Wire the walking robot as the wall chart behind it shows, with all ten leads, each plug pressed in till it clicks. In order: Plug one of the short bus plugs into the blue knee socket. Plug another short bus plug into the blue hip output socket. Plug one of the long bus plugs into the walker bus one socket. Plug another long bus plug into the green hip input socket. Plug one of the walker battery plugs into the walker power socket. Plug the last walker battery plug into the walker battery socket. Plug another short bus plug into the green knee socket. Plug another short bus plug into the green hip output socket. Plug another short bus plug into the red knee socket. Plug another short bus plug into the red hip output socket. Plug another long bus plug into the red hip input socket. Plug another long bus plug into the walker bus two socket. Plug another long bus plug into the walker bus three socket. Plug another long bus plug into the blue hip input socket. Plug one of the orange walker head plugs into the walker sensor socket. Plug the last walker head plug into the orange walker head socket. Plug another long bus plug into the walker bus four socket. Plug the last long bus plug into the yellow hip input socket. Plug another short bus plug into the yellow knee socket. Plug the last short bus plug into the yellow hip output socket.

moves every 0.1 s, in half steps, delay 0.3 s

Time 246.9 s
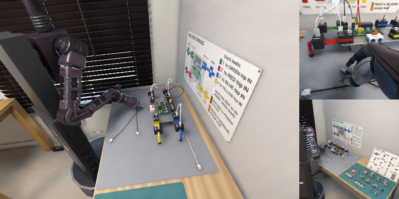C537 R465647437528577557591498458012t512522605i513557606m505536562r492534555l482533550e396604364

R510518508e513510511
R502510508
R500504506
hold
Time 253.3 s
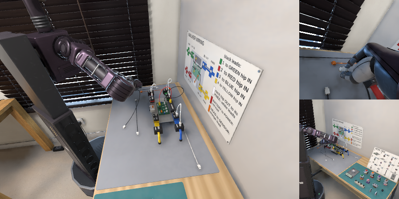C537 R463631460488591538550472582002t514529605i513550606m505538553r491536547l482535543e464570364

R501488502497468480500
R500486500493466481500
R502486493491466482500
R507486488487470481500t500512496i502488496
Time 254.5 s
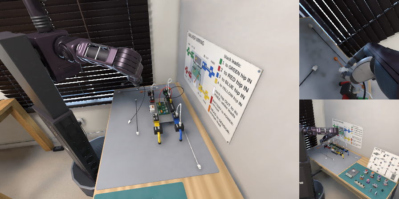C537 R469625452514597521485481597002t513529604i513550606m505538553r491536547l482535543e474545369

R534498472505506464500
R534500472501508465500
R534502474497508466500
R533504477492506469500
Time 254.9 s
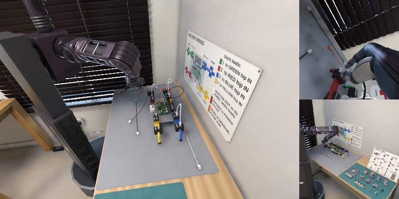C537 R477624444538589525484480597002t513529605i513550606m505538553r491536547l482535543e473539367

R533508477486506473500
R530510480486506477500
R526512483485506481500
R521516486486504487500
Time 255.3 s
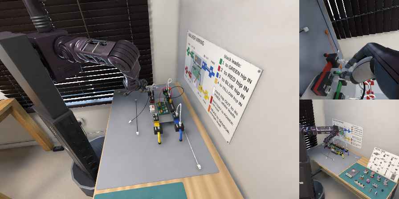C537 R484624439556580522484485598002t513529605i513550606m505538553r491536547l482535543e473539367

R512520491490502492500
R507518496495502495500
R502510499497502497500
hold
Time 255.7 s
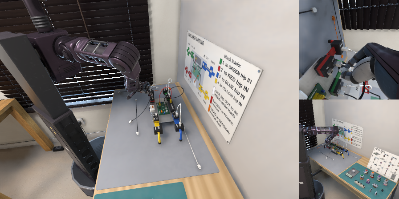C537 R490626435567573512487496599002t513529605i513550606m505538553r491536547l482535543e473541367

hold
hold
R501502502
R501506504500502500500
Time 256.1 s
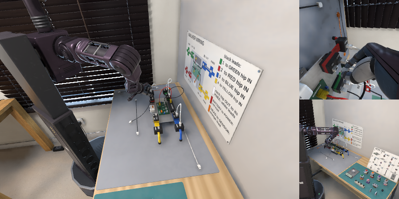C537 R491629434569572509488499599002t513529605i513550606m505538553r491536547l482535543e473543367

R501508504
R501508502
R501504502
hold
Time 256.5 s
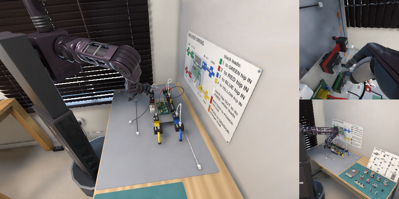C537 R492629434569572509488499599002t513529605i513550606m505538553r491536547l482535543e473544367

hold
hold
R499500502
R497502503
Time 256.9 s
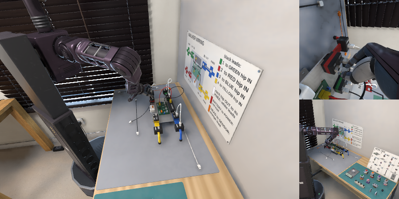C537 R492631434569572508488499599002t513529605i513550606m505538553r491536547l482535543e473545368

R496506501504502501500
R498508501509506502500
R500508500515510502500
R500508500519510501500t502512496i502488496
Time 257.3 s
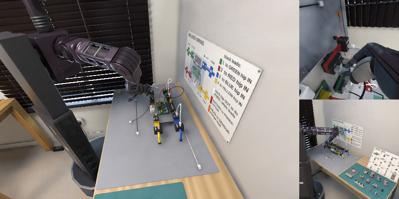C537 R492631435569572509488499599002t513529605i513550606m505538553r491536547l482535543e473545368

R500508500515508500500t503514495i503486495
Rt504516494i503484494
Rt505517494i503482493
R501504502t505519493i503480492
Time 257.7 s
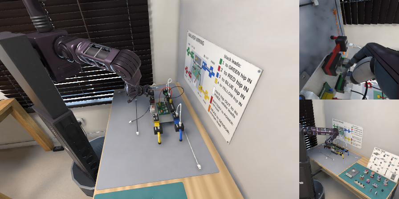C537 R492632435569571512494490599002t511529604i513550606m505538553r491536547l482535543e473548368

Rt505520492i502478490
hold
hold
hold
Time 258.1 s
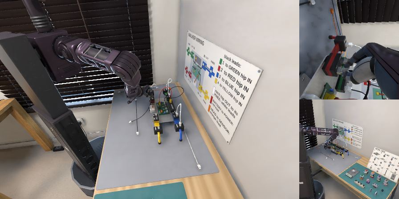C537 R492632434569571513496487599001t511530604i513550606m505538553r491536547l482535543e473549368

hold
hold
R501506502509504502500t506521491
R500510500519512503500
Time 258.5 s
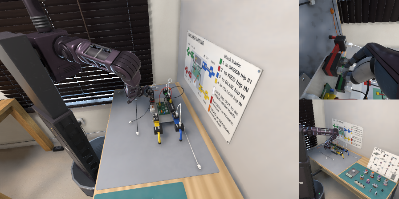C537 R492632435569571513496487599001t511530604i514550606m505538553r491536547l482535543e473549368

R500514500526516503500
R500516500526514503500t508520492
R501514502518510504500
hold
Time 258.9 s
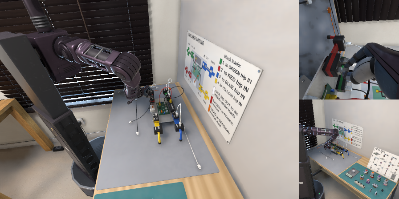C537 R492633434569570515501478598001t511531604i515550606m505538553r491536547l482535543e473552368

hold
R501502502t511520492
R500496500t508515494i501483493
Rt502505498i500494498
